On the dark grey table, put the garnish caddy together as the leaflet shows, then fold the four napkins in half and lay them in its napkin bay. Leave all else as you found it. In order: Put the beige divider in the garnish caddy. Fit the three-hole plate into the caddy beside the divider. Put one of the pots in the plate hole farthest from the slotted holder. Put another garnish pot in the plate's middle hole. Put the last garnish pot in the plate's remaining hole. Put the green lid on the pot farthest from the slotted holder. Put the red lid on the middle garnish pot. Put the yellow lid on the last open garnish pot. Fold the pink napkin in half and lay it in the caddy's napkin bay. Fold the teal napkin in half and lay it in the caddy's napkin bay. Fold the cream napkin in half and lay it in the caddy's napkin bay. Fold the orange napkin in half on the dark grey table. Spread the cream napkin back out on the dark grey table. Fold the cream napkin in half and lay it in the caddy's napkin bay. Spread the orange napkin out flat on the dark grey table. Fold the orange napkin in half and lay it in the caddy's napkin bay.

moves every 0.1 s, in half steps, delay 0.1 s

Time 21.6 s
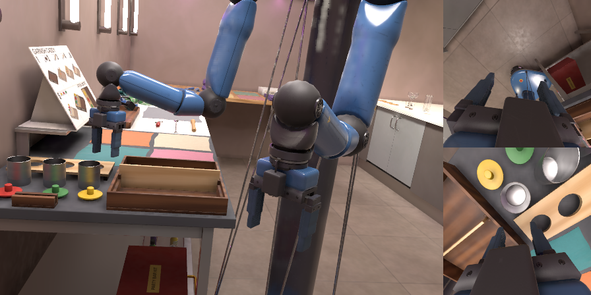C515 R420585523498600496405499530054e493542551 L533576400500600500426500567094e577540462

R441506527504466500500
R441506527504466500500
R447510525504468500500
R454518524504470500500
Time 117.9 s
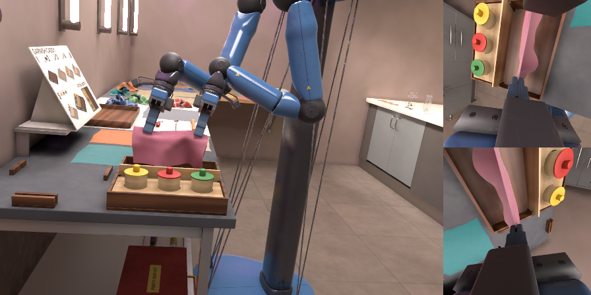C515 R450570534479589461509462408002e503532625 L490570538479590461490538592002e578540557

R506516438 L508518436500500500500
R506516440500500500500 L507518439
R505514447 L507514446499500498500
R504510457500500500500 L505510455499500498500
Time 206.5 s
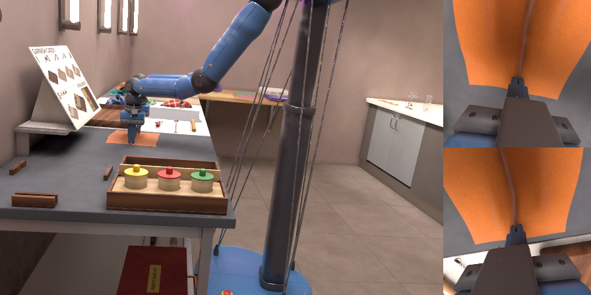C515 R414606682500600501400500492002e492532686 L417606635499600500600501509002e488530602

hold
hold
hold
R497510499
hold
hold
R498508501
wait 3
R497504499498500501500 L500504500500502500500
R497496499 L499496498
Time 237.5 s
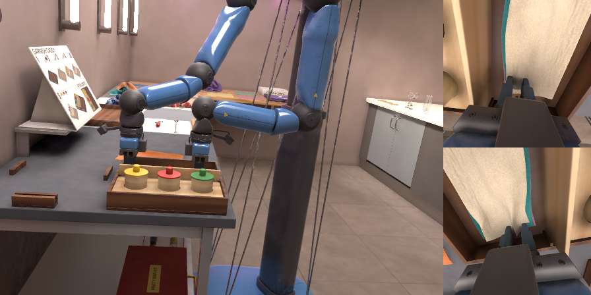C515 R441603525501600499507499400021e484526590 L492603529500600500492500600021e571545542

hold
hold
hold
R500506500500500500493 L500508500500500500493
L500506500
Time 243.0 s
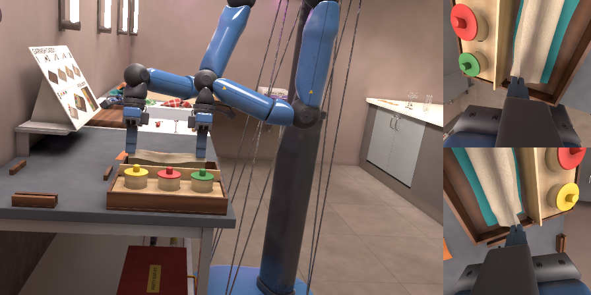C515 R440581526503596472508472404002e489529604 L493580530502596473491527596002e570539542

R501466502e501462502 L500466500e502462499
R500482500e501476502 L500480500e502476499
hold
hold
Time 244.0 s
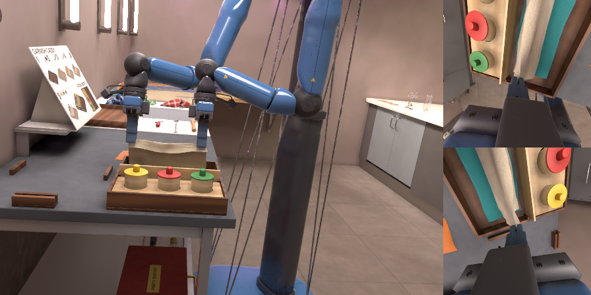C515 R440575526502596472508472404002e489524604 L493574530502596473491527596002e570534542

R497500495 L498500492500502500500 B497495503
R496500493500502500500 L496498490 B496494504
R498498492 L498498489498502501500 B496492505
R496498490498502501500 L498498485498502501500 B496490506
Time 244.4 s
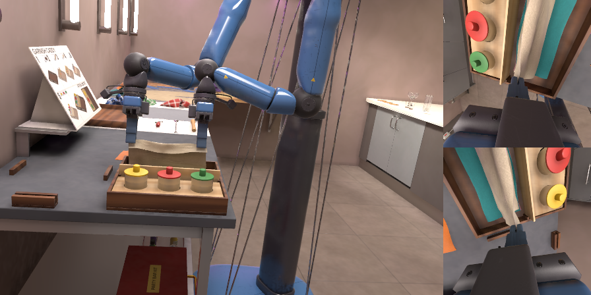C515 R440575525503596472508472404002e488523604 L493574530502596473491527596002e570534545

R494498487498504501500 L496500482 B495489506
R493500485 L493500481500504500500 B494488507
R493500485500502500500 L492500479 B494487508
R493498485500504500500 L494498478500502500500 B494487508
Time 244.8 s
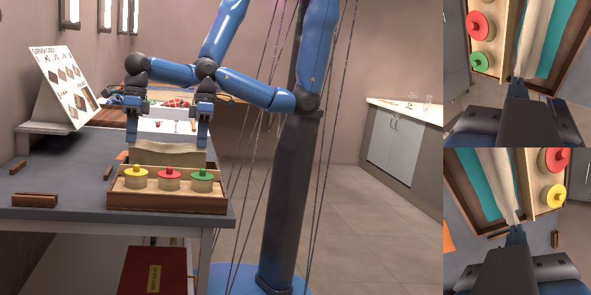C515 R440575525502596472508472404002e486521606 L493575530502596473491527596002e570534551

R492498484500504500500 L494498478500504500500 B493487508
R494498483500504500500 L495500477 B493486509
R495500484 L495500477497504499500 B493486509
R492500484500502500500 L494498478 B493487508
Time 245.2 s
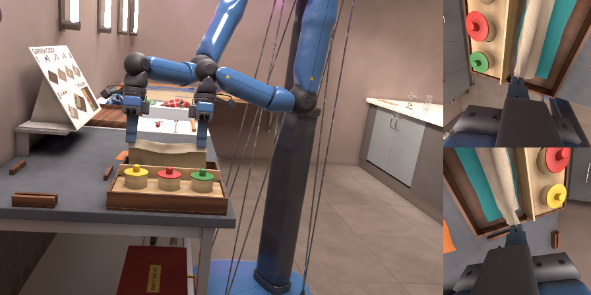C515 R441575525502596472508472404002e484519608 L493575530502596473491527596002e569534558

R493500485500504500500 L495498480500502500500 B494487507
R496498486 L495500480500502500500 B495488507
R494498487498502501500 L494500483500504500500 B495489507
R494500487500502500500 L495500484 B495491506
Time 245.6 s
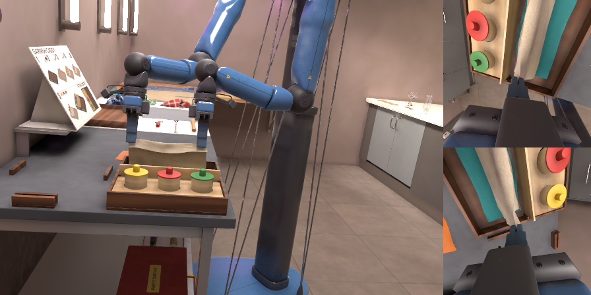C515 R440575525503596472508472404002e482517609 L493574530503596472491528596002e568534564

R498500489500502500500 L499500487 B496492505
R499498491 L498498489500502500500 B497494503
R499500494500502500500 L499500491 B498496502
L500500496 B499498502
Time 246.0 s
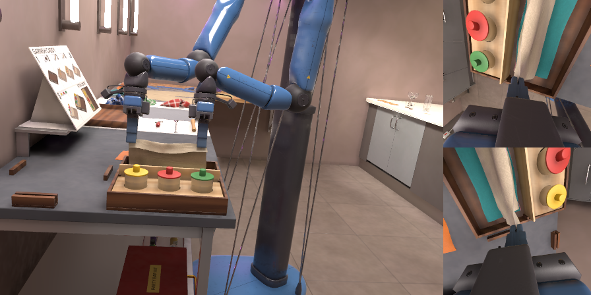C515 R440574525502596472508472404002e481516610 L493574530502596473491528596002e567533567

hold
hold
hold
hold
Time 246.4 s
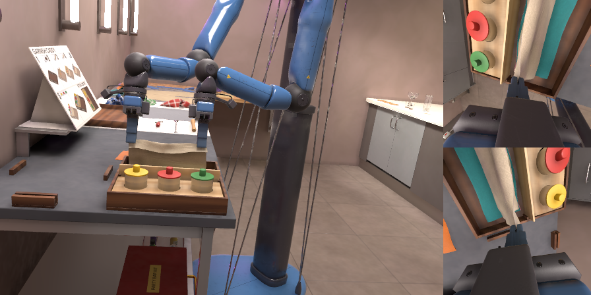C515 R440575525502596472508472404002e481516610 L493574530503596473491528596002e567533567

hold
R501490502496498500500 L501492502496500500500
R502480499490498499500 L501484502490500499500
R503472498485498498500 L503474501485500498500
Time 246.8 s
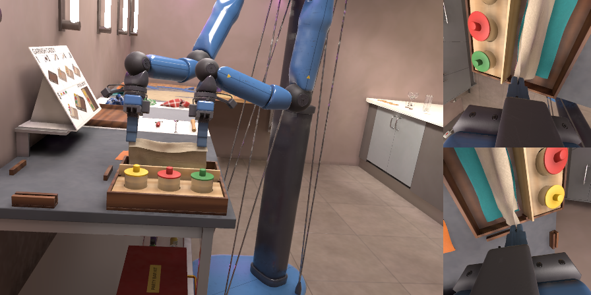C515 R441573525503595469508469405002e481517611 L493573530503595469491531595002e568534567

R503462498480498498500 L504464502477498497500
R503454498475498497500 L504454502475498497500
R504448495472498496500 L503446498473498498500
R506446491475498497500 L505446492475498497500
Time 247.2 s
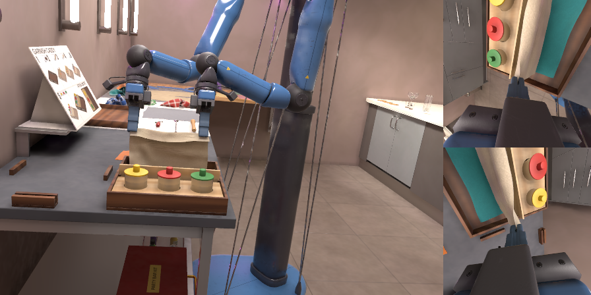C515 R442563524505588452509452413002e483521618 L494563530505588452491548587002e568534567

R506448487477500497500 L504448488476498496500
R505452481480500498500 L505452481479500496500
R504458476482500497500 L504458476483500499500
R503472475487500498500 L505472474487500498500
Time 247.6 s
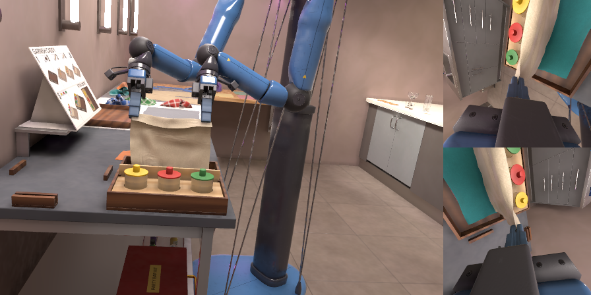C515 R443552520507579439508439421002e484522620 L495552526506579439491561579002e566533568

R504486476493500500500 L504486476493500500500
R504494484 L501494483496500500500
R501496490497500499500 L501496490
R500498496
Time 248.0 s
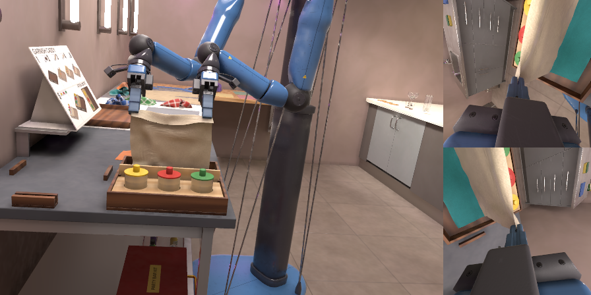C515 R443550516507577436508436424002e483521619 L496550522507577436492564576002e566533567

hold
L500500500
hold
hold
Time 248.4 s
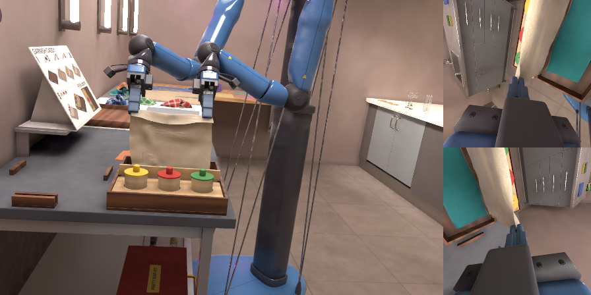C515 R443550516507576436508436424002e483521619 L495550522507577436492564576002e566533567

hold
hold
hold
hold
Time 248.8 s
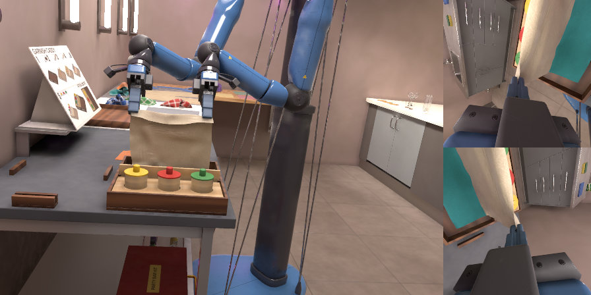C515 R443550516507577436508436424002e483521619 L495550522507577436492564576002e566533567

hold
hold
hold
hold
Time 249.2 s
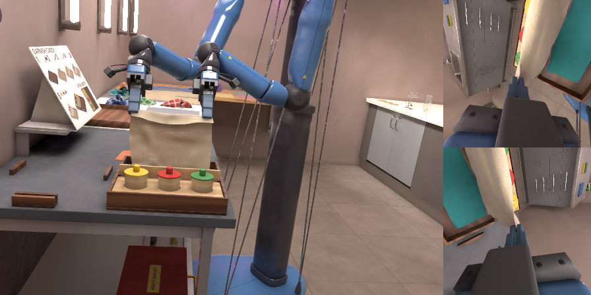C515 R443550516507577436508436424002e483521619 L495550522507577436492564576002e566533567

hold
R500500500
R499504503 L499504503
R499508505503500501500 L499510505502500499500
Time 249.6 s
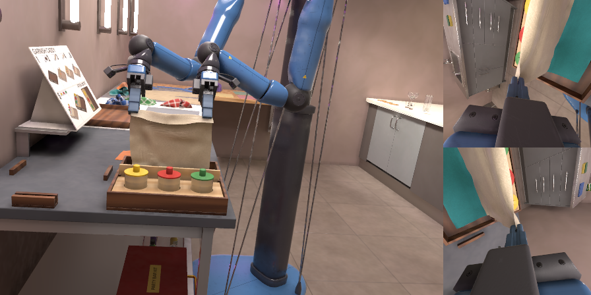C515 R443551517507577436508436424002e483521619 L495551522507577436491564576002e566533567

R499516510 L497516511504500500500
R498522513505500501500 L498520515505500501500
R496526521507500500500 L498526520505500501500
R497528525507500500500 L497528525507500500500
